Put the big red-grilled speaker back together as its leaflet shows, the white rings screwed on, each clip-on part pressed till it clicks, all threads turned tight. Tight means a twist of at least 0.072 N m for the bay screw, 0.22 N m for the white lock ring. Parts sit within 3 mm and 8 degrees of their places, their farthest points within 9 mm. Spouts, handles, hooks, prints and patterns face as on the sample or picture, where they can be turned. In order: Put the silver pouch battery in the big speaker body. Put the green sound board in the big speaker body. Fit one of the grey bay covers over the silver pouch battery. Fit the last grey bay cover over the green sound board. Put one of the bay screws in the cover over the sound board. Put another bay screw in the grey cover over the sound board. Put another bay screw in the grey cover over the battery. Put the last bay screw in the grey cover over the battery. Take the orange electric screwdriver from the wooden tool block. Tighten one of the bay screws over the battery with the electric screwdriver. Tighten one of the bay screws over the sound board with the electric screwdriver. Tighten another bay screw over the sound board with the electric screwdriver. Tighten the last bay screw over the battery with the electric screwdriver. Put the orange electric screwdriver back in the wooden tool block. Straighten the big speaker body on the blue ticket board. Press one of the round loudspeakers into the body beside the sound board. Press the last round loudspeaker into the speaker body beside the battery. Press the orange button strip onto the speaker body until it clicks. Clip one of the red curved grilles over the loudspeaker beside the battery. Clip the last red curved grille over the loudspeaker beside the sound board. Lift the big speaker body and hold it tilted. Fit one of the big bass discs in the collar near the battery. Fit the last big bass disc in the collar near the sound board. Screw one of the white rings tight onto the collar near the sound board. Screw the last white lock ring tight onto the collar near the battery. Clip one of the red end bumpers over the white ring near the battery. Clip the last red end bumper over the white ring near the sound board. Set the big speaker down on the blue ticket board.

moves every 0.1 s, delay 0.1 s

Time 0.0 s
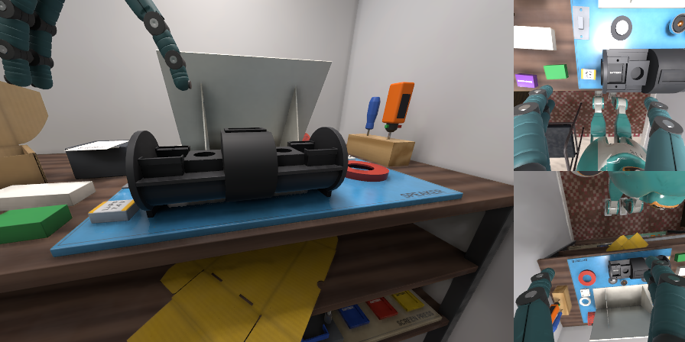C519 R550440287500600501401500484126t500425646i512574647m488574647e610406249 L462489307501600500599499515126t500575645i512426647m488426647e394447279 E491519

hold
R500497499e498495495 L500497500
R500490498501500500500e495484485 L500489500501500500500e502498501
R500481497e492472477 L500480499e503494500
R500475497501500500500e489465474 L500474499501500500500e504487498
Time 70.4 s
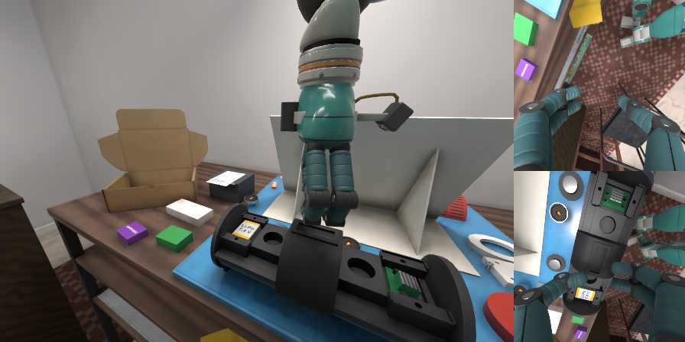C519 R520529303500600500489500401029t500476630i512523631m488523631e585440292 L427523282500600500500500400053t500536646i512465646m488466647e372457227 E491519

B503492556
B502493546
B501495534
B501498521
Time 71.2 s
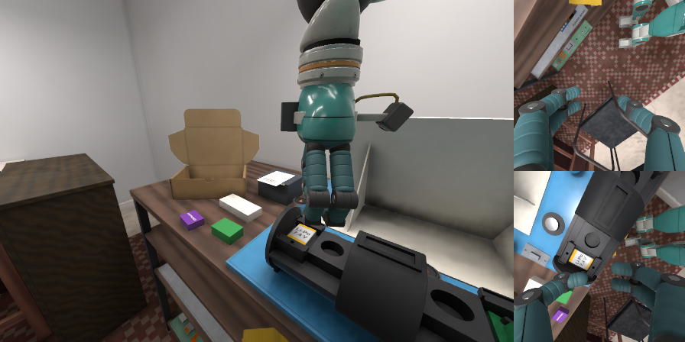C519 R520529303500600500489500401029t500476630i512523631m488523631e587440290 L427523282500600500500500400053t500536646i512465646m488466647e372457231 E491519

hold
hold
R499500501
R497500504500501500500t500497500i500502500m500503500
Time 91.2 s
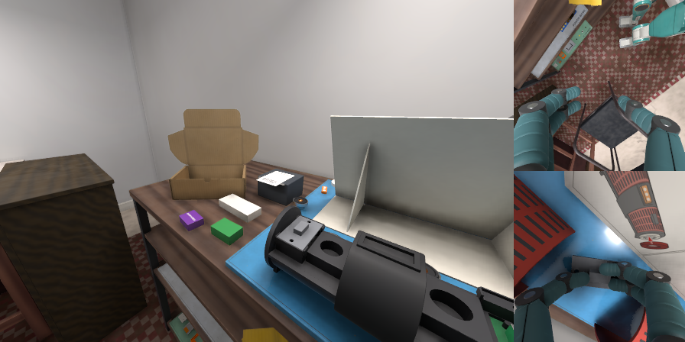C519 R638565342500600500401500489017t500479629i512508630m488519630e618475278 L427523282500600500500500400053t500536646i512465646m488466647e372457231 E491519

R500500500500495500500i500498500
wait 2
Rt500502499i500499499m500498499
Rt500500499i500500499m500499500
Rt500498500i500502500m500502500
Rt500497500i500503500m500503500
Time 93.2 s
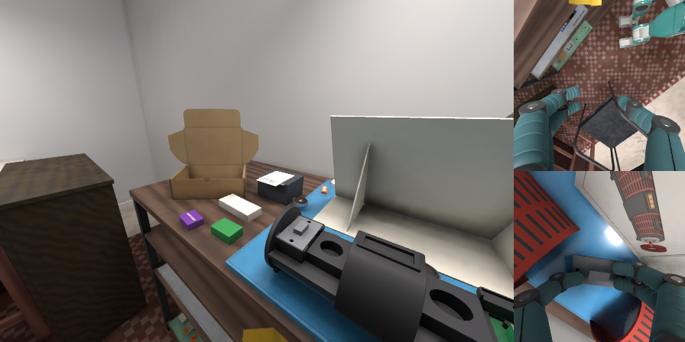C519 R639563342500600500401500489036t500472630i512525631m488525630e618473277 L427523282500600500500500400053t500536646i512465646m488466647e372457231 E491519

R500495500500511500500
R500496500500509500500
hold
hold
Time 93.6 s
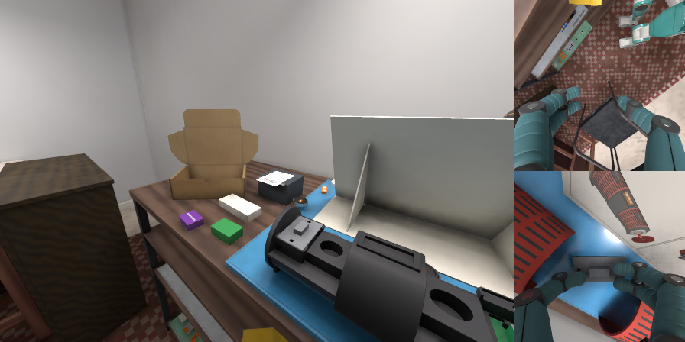C519 R638562342500600500400500501034t500474630i512525631m488525630e619472277 L427523282500600500500500400053t500536646i512465646m488466647e372457231 E491519

hold
R501502500500503501500
R502505501499505501500
R501508501499504500500
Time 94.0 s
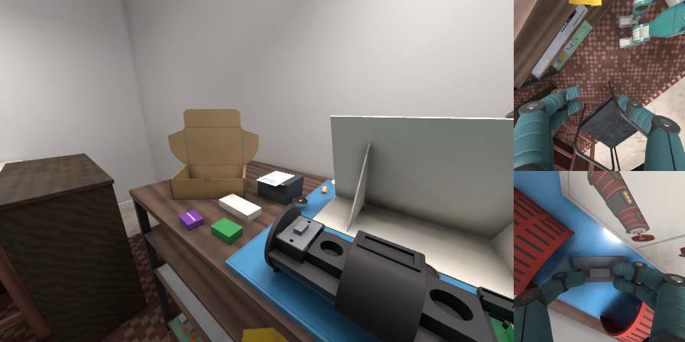C519 R639563342499600499400499505034t500474630i512525631m488525630e618474278 L427523282500600500500500400053t500536646i512465646m488466647e372457231 E491519

R500508500
R500505500
hold
hold
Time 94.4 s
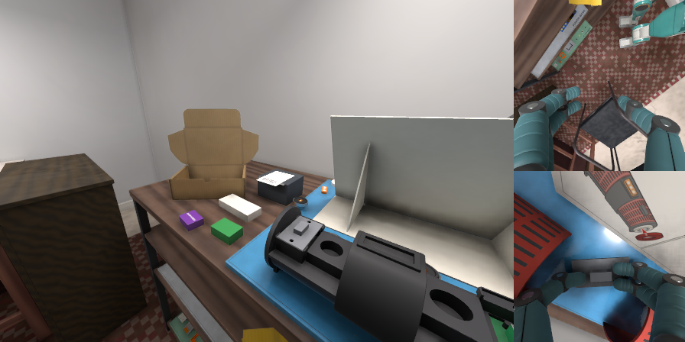C519 R639565342500600499400500506034t500474630i512525631m488525630e617475278 L427523282500600500500500400053t500536646i512465646m488466647e372457231 E491519

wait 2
R500501499
R500502500
R501503500
hold
Rt500499500
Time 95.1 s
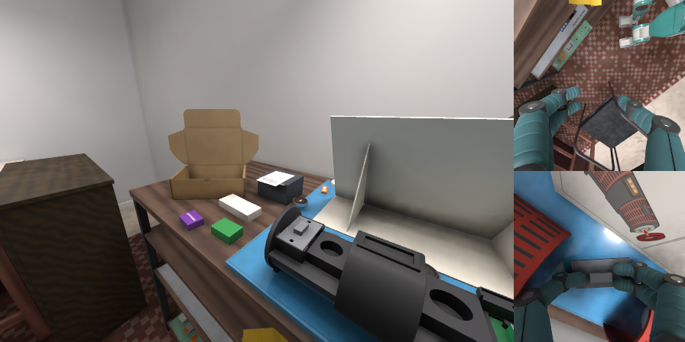C519 R639565342500600499400500507033t500474629i512525631m488525630e617476278 L427523282500600500500500400053t500536646i512465646m488466647e372457231 E491519

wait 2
R500502500t500504501i500495501m500496501
hold
Ri500495500m500495500
R500503500500500500500t500503500i500499500m500495500
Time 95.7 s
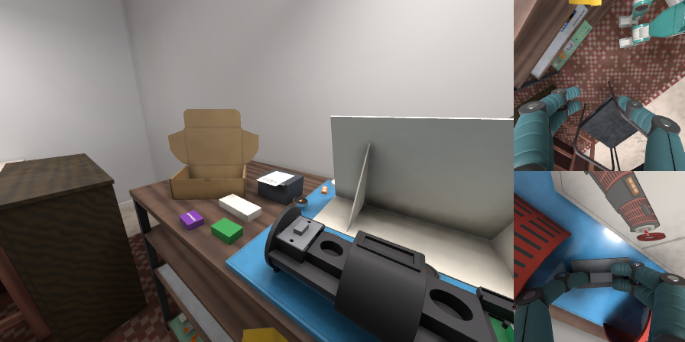C519 R639565342500600499400500507027t500478629i512521631m488522631e617476279 L427523282500600500500500400053t500536646i512465646m488466647e372457231 E491519

Ri500501500m500500501
R500502499t500502500m500501500
Rt500503500
Rt500499500i500499500m500499500
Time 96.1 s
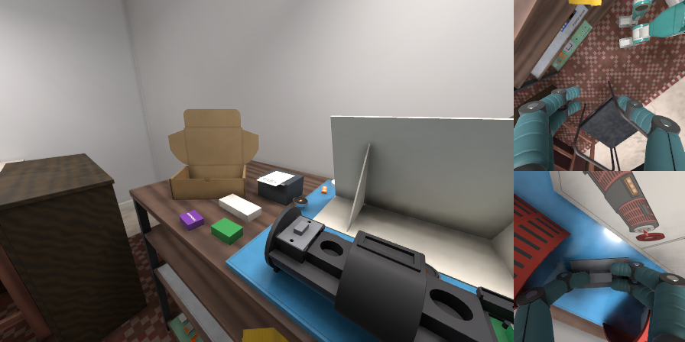C519 R639565342500600500400500507024t500480629i512522630m488522630e617476278 L427523282500600500500500400053t500536646i512465646m488466647e372457231 E491519

Rt500500499i500497499m500497499
R500502500t500502499i500496499m500496499
hold
hold
R501496499
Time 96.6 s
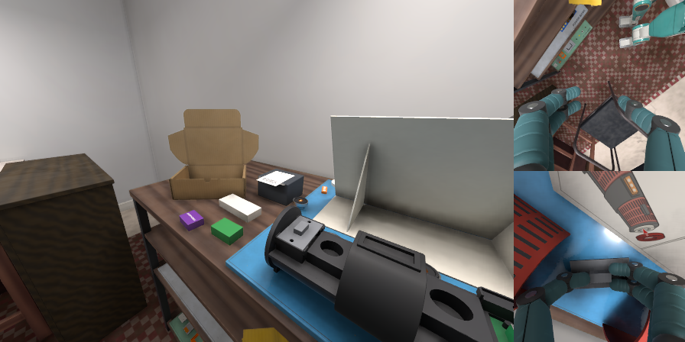C519 R639565342500600500400500507023t500480628i512520630m488520630e617476278 L427523282500600500500500400053t500536646i512465646m488466647e372457231 E491519

R501489499
R500479500
R499472500
R497466499
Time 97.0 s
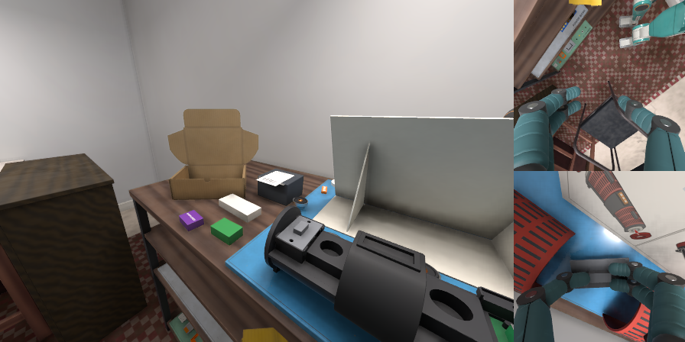C519 R639557342500600500400500507023t500480629i512519630m488520630e619469276 L427523282500600500500500400053t500536646i512465646m488466647e372457231 E491519

R492462498
R484456495
R476452493
R473450492
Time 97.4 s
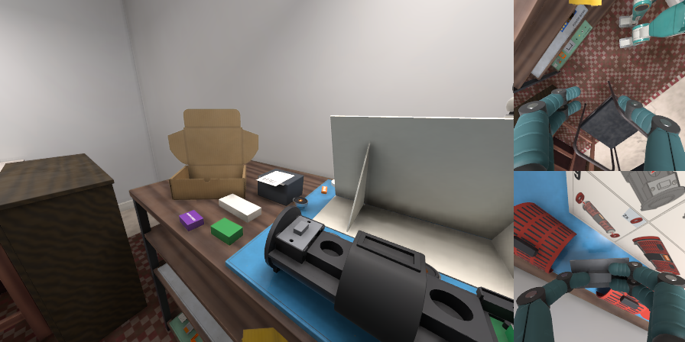C519 R634541341500600500400500507023t500480629i512519630m488520630e622460272 L427523282500600500500500400053t500536646i512465646m488466647e372457231 E491519

R473451492
R473451492
R473451492
R472450492
